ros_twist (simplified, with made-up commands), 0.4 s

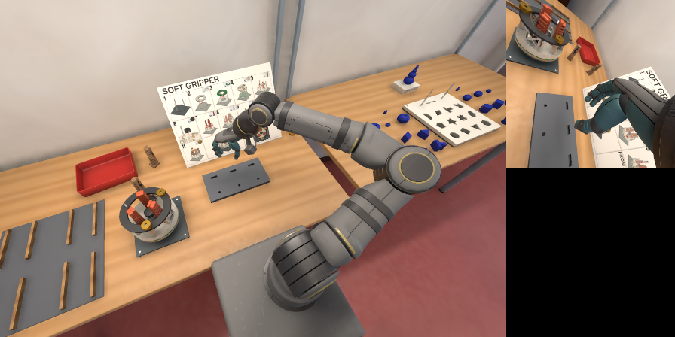R 426 44 165, 0 1 -100, 65 76 0, 38, tips 12 14 105, 20 64 106, 6 64 106. Base. Camera 7 130 662, 55 -22 -80, -38 -93 0

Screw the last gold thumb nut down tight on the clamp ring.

twist: {linear: {x: 0.092, y: -0.209, z: -0.050}, angular: {x: -0.01, y: 0.00, z: -0.68}}
gripper: {position: 0.038}
thumb: {thumb_x: 0.000, thumb_y: 0.000, thumb_z: 0.000}
index: {index_x: 0.000, index_y: 0.000, index_z: 0.000}
middle: {middle_x: 0.000, middle_y: 0.000, middle_z: 0.000}
cmd_vel: {linear: {x: 0.000, y: 0.000}, angular: {z: 0.000}}
